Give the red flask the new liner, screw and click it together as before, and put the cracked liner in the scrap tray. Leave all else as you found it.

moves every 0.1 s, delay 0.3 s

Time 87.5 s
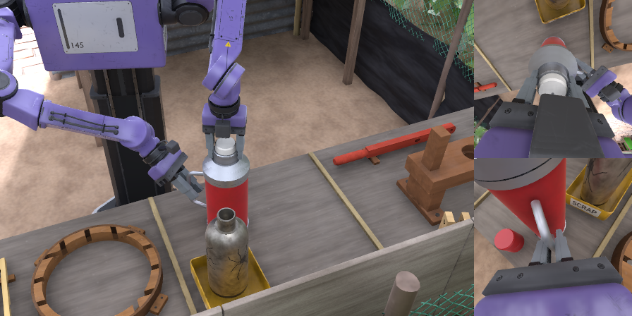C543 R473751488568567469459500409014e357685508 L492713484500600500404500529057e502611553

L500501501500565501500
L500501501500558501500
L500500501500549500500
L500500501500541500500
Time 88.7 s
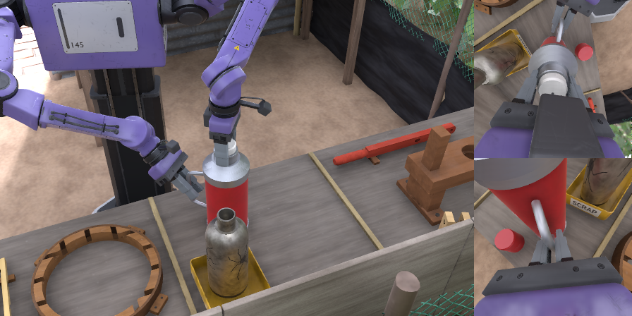C543 R473751488567567469458500409014e357685508 L492714484500600500529500596057e521626556

L499500501501506500500
L500500501501506500500
L500500501500506500500
L500500502500506500500
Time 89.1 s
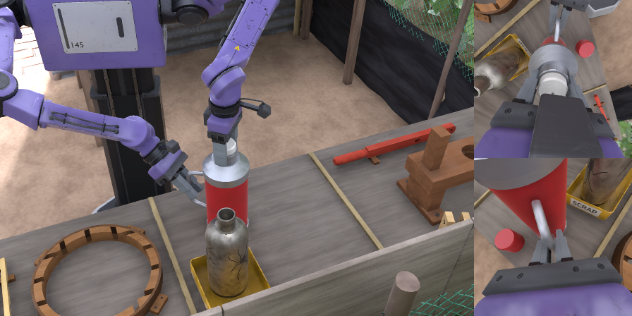C543 R473751488567567469458500409014e357685508 L492714484500600500535500594056e521626556

L499500502500506500500
L499500501501506500500
L499500501501506500500
L500500501501506500500
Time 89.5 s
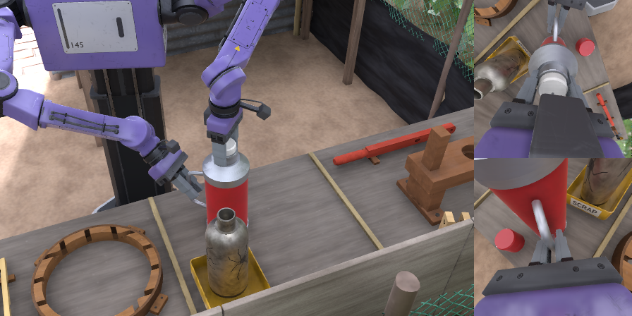C543 R473751488567567469458500409014e357685508 L492714484500600500540500592056e522627556

L500500502500506500500
L500500502500507500500
L500500502500507500500
L499500501501507500500
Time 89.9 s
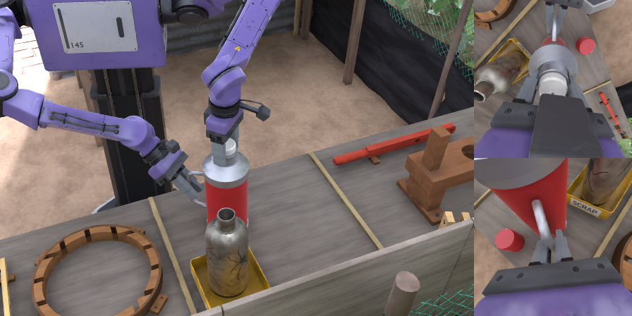C543 R473751488567567469458500409014e357685508 L492714484500600500544500590056e522627556

L499500501501506500500
L499500501501506500500
L500500502501509500500
L500500502501511500500
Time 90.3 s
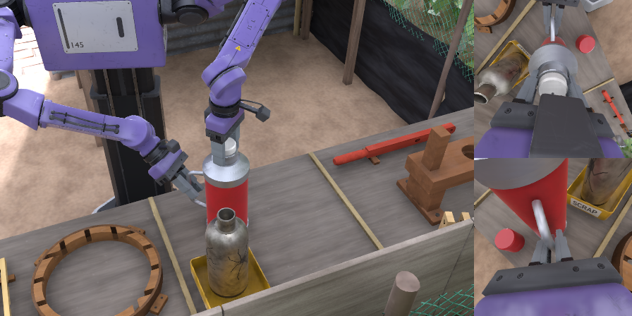C543 R473751488567567469458500409014e357685508 L492714484500600500548500588056e522628556

L500500502501514500500
R500500500 L500500500500499500500
hold
hold
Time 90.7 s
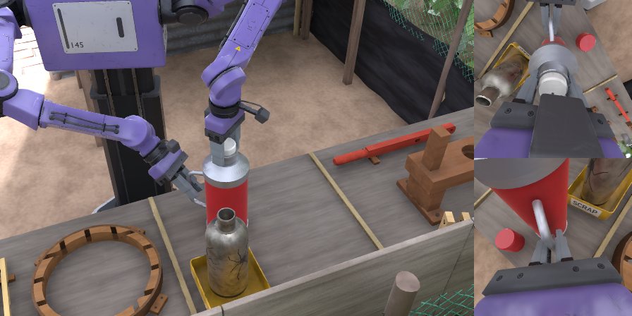C543 R473751489567567469458500409014e357685508 L492714484500600499554501584057e523629556

hold
hold
L499500501500498501529
hold
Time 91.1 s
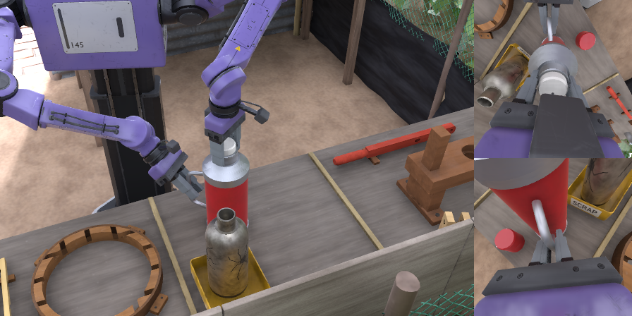C543 R473751488568567469459500409014e357685508 L492714484500600500554500584056e522628556

hold
L500500500
L500499500
L500495500
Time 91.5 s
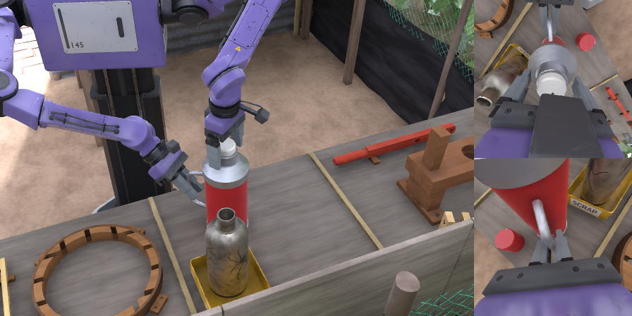C543 R473751488567567469458500409014e357685508 L492714484500600500553500585085e522628556

L500488500499501500500
L500476500499503500500
L500467502500505500500
L501465507500505500500
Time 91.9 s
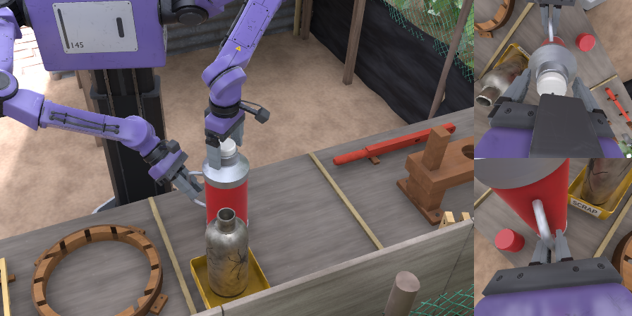C543 R473751488567567469458500409014e357685508 L492712484500600500552501585085e522628556

L501469516500506500500
L503480532500507500500e515506532
L504491547501508500500e529525542
L505503555501508500500e539551545
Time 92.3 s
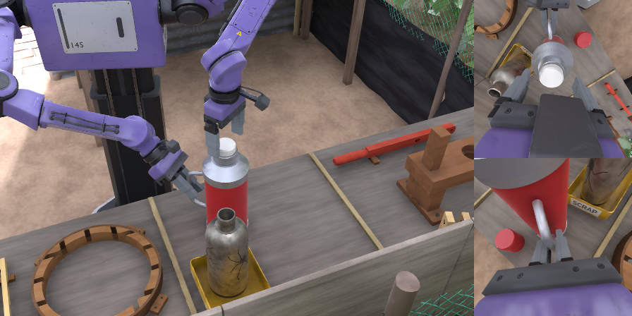C543 R473751488567567469458500409014e357685508 L492702485500600499557501582085e523625561

L504513557501508500508e544584540
L503528550500509500500e538607532
L502542542500510499500e526616525
L501554532500510499500e511601523
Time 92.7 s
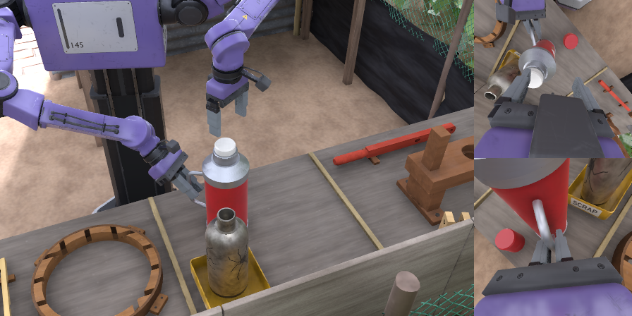C543 R473751489567567469458500409014e357685508 L494701501499600499564501577094e534638575

L501561525500510499500e501573524
L501566519500509499500
L502567515500509499500
L502568511500509499500
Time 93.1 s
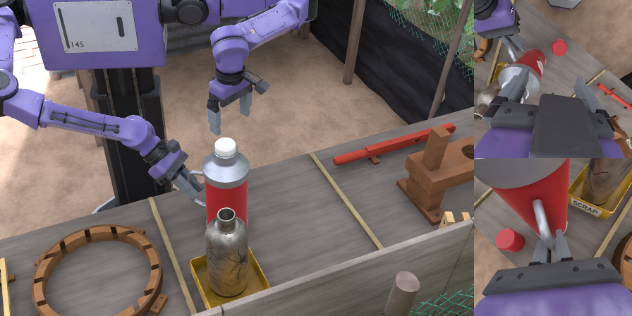C543 R473751489568567469458500409014e357685508 L494716512499600499572501569093e540671583

L501568508500509500500e495520510
L500565505500508500500e497514504
L499560503500507500500e497513499
L499548501500506500500e498511497
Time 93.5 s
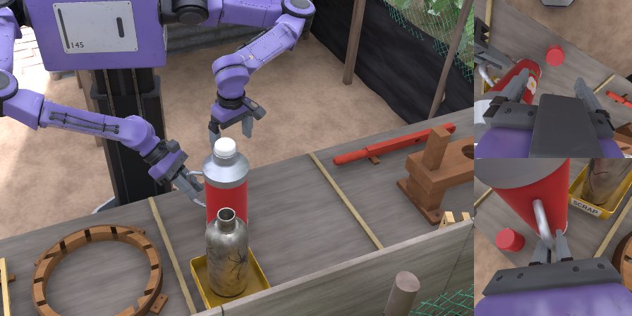C543 R473751489567567469458500409014e357685508 L495738516500600500579500562093e539681588

L499535500e497512497
L499521500499503500500e498508499
hold
hold
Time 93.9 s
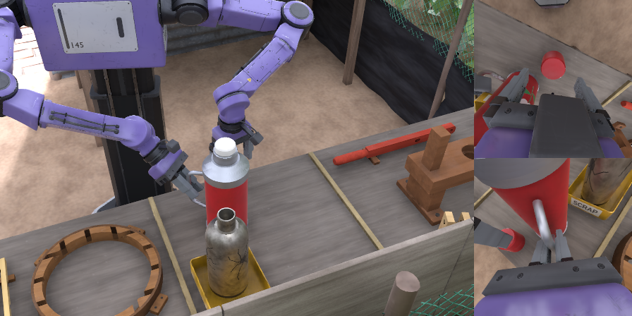C543 R473751489568567469459500409014e357685508 L495755517500600500583500556093e538685588

L500501500
hold
hold
L501504500
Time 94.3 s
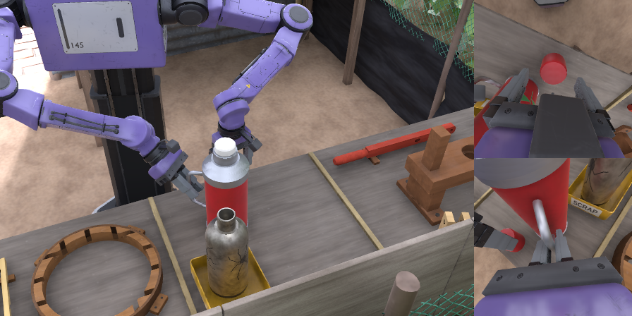C543 R473751489568567469458500409014e357685508 L495757517500600499584501555093e538686588

L501510500
L502521499
L502530499e491525503
L501533499e489528504
L500530500e489526504
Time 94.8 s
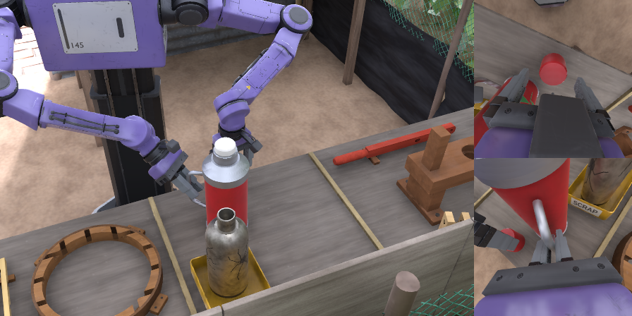C543 R473751489568567469458500409014e357685508 L495760517500600499584501555093e537687588

L500523500
L500516500
L500510500
L500506500
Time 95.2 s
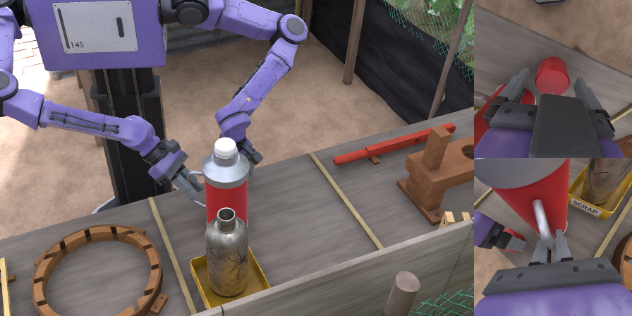C543 R473751489568567469458500409014e357685508 L495770517500600499584501555093e534696589

hold
hold
L500500500
L500500500500500500460
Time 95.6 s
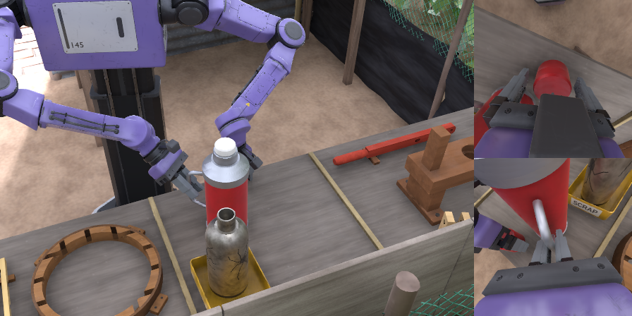C543 R473751489568567469458500409014e357685508 L495773517500600499584501555093e533697589

L500500500500500500460
L500500500500500500460
L500500500500500500460
L500500500500500500490
L500500500500500500490
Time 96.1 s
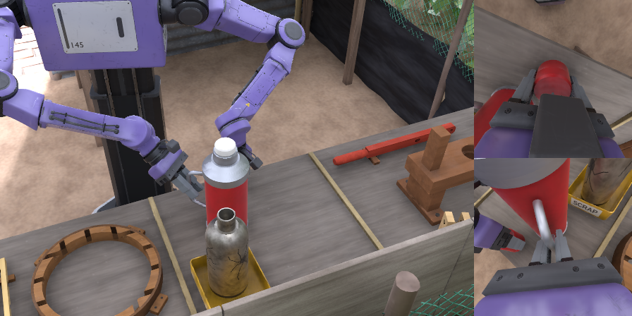C543 R473751489568567469458500409014e357685508 L495773517500600499584501555064e533697589

L500500500500500500490
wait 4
L500493500
L500485500
L500470500e509478495
L500456500e513466495
L500443500e515455494
L500435499e512458495
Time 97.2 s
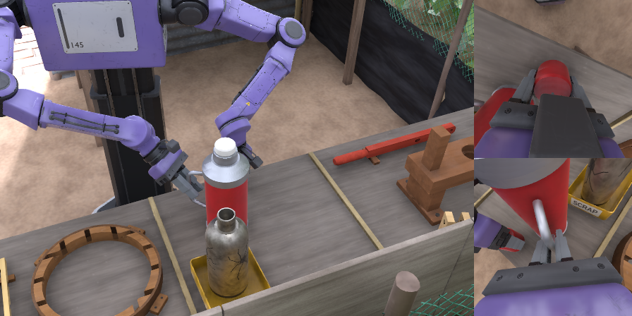C543 R473751489568567469458500409014e357685508 L495770517500600499584501555064e535694589

L498431497e508470497
L498429496501500500500e504481497
L499428493
L500427491
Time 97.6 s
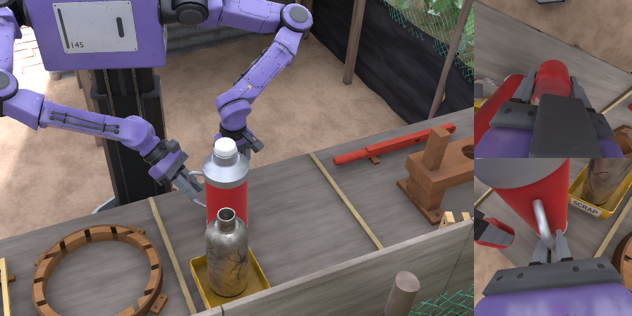C543 R473751489568567469458500409014e357685508 L496753516500600499583501555064e539682588

L499428488
L498428484
L498430479
L497432472e497443471
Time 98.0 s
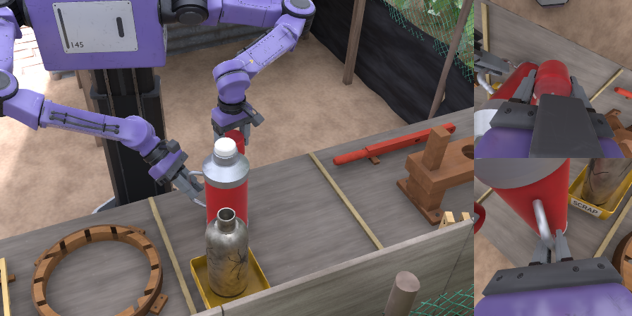C543 R473751489568567469458500409014e357685508 L495730514500600499583501555064e540675585

L496438463
L494447455
L493461449
L493475447
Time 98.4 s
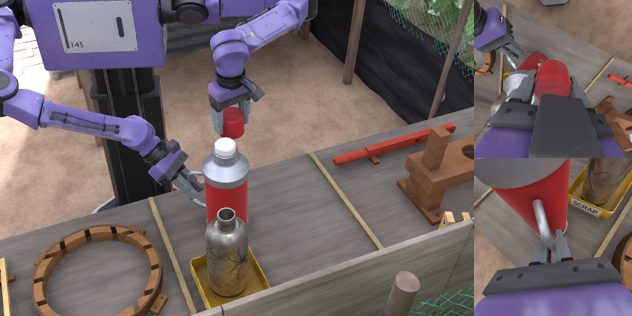C543 R473751489568567469458500409014e357685508 L495707507500600500583500555064e539657576

L494488455
L496496465
L498500479
hold
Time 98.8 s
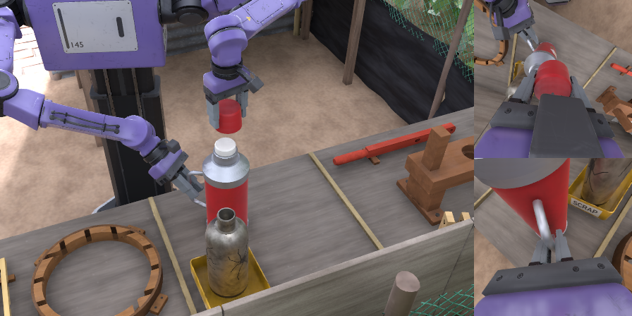C543 R473751489567567469458500409014e357685508 L492695492500600501583500555064e533641563

L501501497
hold
hold
hold
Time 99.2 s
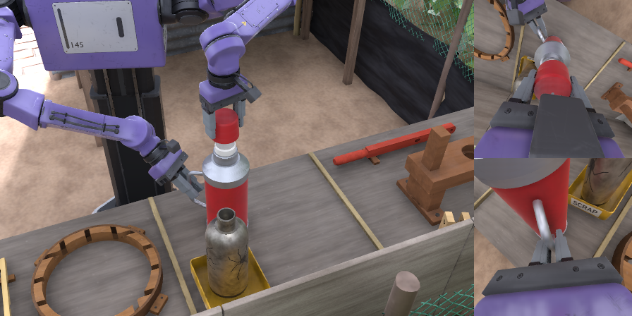C543 R473751488567567469458500409014e357685508 L491695484500600500583500555064e530639559

L500505499
L501512498
L501525497
L500535497
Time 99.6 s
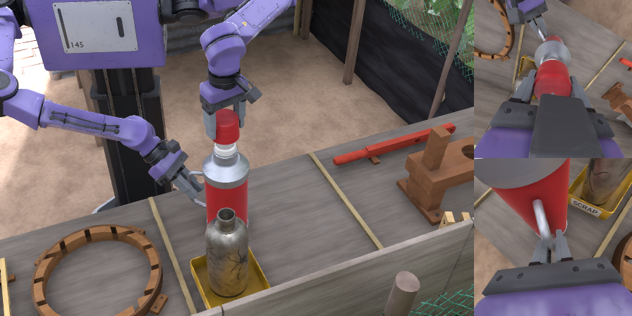C543 R473751488567567469458500409014e357685508 L492695484500600500583501555064e530639559

L500538499
L500534500
L500525500
L500518500
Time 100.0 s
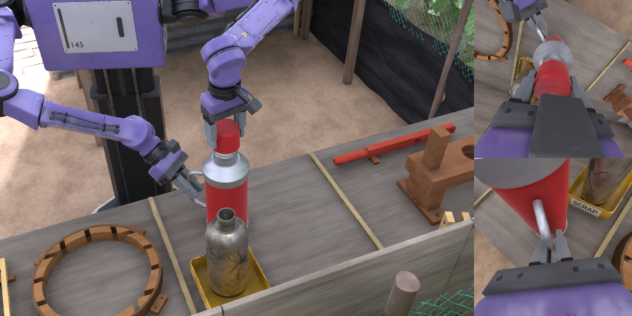C543 R473751488567567469458500409014e357685508 L492704483500600500583500555064e531641558

L500513501
L500511500
L500511501
L501513500
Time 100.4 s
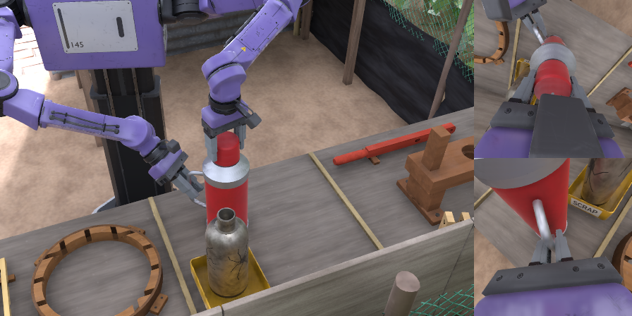C543 R473751488567567469458500409014e357685508 L492711483500600499584500555064e531643557

hold
hold
hold
L501509500
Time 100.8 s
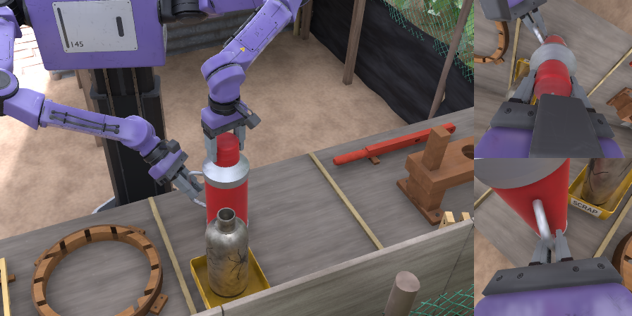C543 R473751488567567469458500409014e358685508 L492712483500600499584501555064e531643557

L501505500
L501502500
L501499500
hold
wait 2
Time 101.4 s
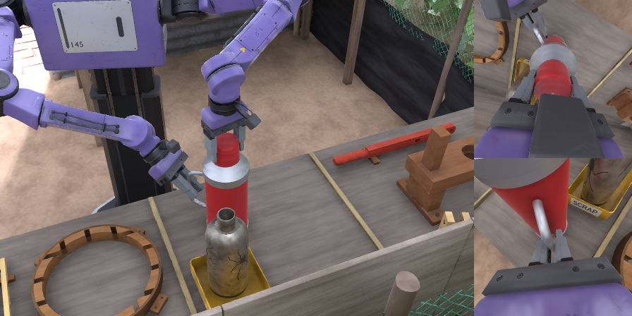C543 R473751488567567469458500409014e358685508 L492712483500600499584501555064e531644557

L500499501
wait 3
L500499500501500500530
hold
hold
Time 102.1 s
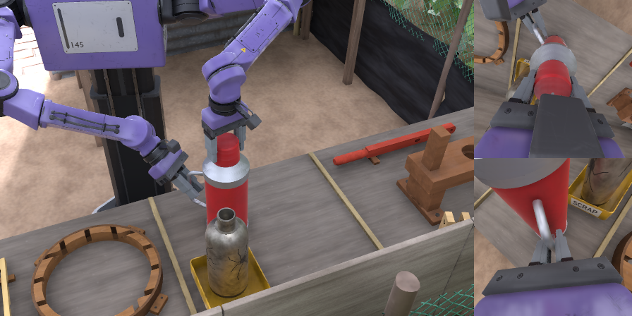C543 R473751488567567469458500409014e357685508 L492712483500600499584501555064e531643557

hold
R500499500500500500518 L500497501
L500491501
L500479501
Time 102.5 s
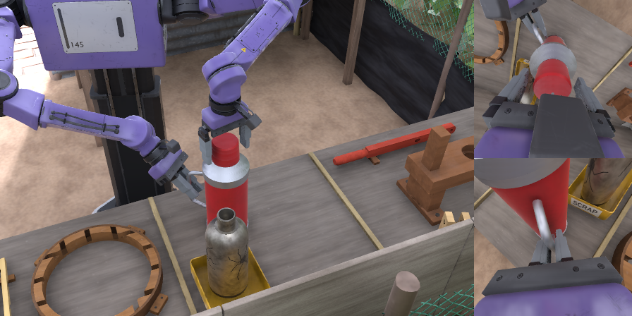C543 R473751488567567469458500409014e357685508 L492711483500600500584500555094e531643557

L500464500
L500452500
L499446500
R497498502 L499450500500500500500e494484504
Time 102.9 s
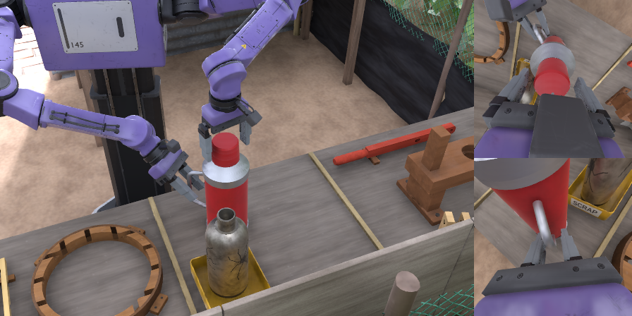C543 R473751488567567469458500409032e357685508 L492706484500600500583501555094e531641558

R493494503 L499460500e495488503
R484485507 L500474500
R474475511
R466466515
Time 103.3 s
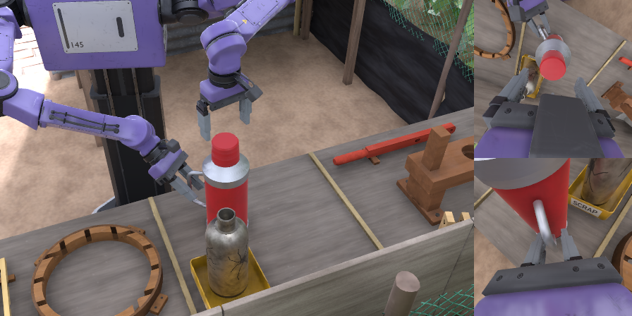C543 R472751489567567469458500409032e357684508 L492690483499600499583501555094e529636559

R461461517
R463464517
R471472514
R481482509
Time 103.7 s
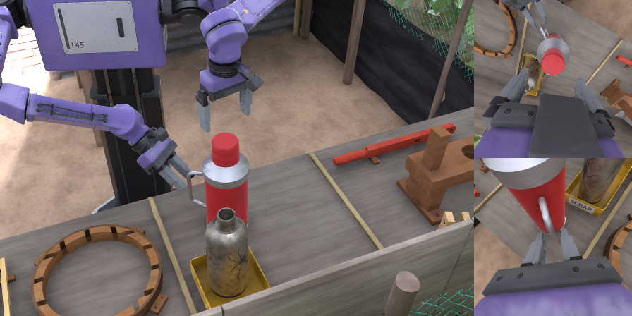C543 R463741493567567469458500409032e346678506 L492687483499600500583501555094e528635559

L500500500
hold
R499499500
hold
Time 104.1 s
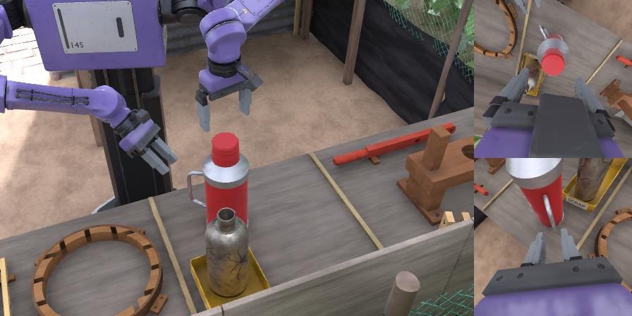C543 R456734497567567469458500409032e338673505 L492687483499600500583501555094e528635559

hold
hold
hold
hold
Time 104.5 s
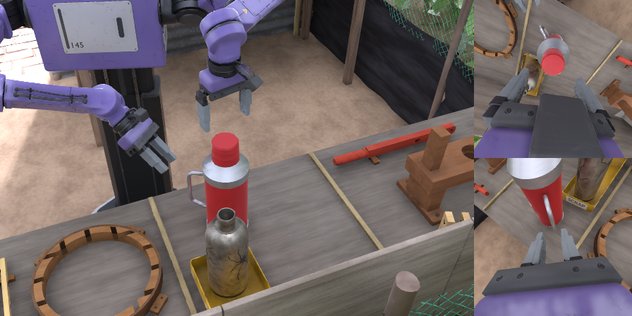C543 R455734497567567469458500409032e338673505 L492687483500600500583501555094e528635559

hold
hold
hold
hold
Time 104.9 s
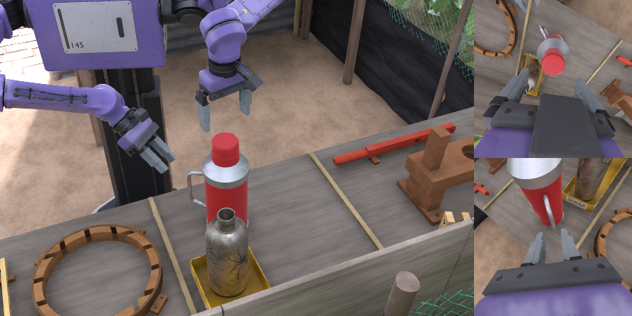C543 R455734497567567469458500409032e338673505 L492687483500600500583501555094e528635559

done
